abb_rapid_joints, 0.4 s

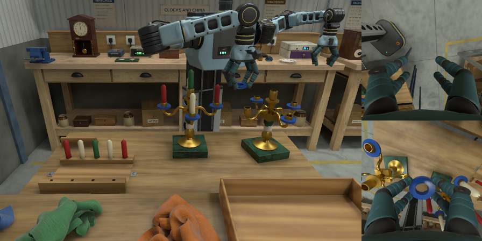R joints 93 51 -75 114 -81 104 -18, 418 -178 325, 1 1 -100, -14 -99 -1, 35, tips 19 -25 131, 19 26 131, -19 28 131, -19 -26 131. L joints 76 121 -64 126 -76 97 63, 262 472 311, 0 0 -100, 57 82 0, 52, tips 19 34 131, 19 -34 131, -19 -34 131, -19 34 131. Torso joints 721. Base. Camera 1092 -750 574, -81 41 -42, 45 89 1
T_ROB_R: MoveAbsJ [92.8,51.4,-75.4,114.2,-81.5,103.8,-18.0], vmax, fine, tool0;
T_ROB_R: g_MoveTo 34.7;
T_ROB_R: Set_thumb [18.7,-24.8,130.6];
T_ROB_R: Set_index [18.6,26.1,130.6];
T_ROB_R: Set_middle [-18.6,28.1,130.7];
T_ROB_R: Set_ring [-18.6,-26.1,130.8];
T_ROB_L: MoveAbsJ [76.0,120.9,-64.1,126.3,-76.1,96.8,63.0], vmax, fine, tool0;
T_ROB_L: g_MoveTo 52.3;
T_ROB_L: Set_thumb [18.8,34.0,130.7];
T_ROB_L: Set_index [18.6,-34.5,130.7];
T_ROB_L: Set_middle [-18.6,-33.7,130.7];
T_ROB_L: Set_ring [-18.6,34.0,130.8];
Set_torso [721.2];
Set_base [0.0,0.0,0.0];

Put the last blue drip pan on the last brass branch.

T_ROB_R: MoveAbsJ [86.8,44.5,-82.0,123.5,-88.9,94.2,-0.8], vmax, fine, tool0;
T_ROB_R: g_MoveTo 19.7;
T_ROB_R: Set_thumb [18.4,-17.3,128.4];
T_ROB_R: Set_index [18.6,12.7,127.1];
T_ROB_R: Set_middle [-18.6,14.6,127.2];
T_ROB_R: Set_ring [-18.6,-13.1,127.5];
T_ROB_L: MoveAbsJ [76.0,120.8,-64.0,126.3,-75.9,96.9,63.0], vmax, fine, tool0;
T_ROB_L: g_MoveTo 52.1;
T_ROB_L: Set_thumb [18.8,34.2,130.7];
T_ROB_L: Set_index [18.6,-34.1,130.7];
T_ROB_L: Set_middle [-18.6,-34.2,130.7];
T_ROB_L: Set_ring [-18.6,34.7,130.8];
Set_base [0.0,-0.1,0.0];
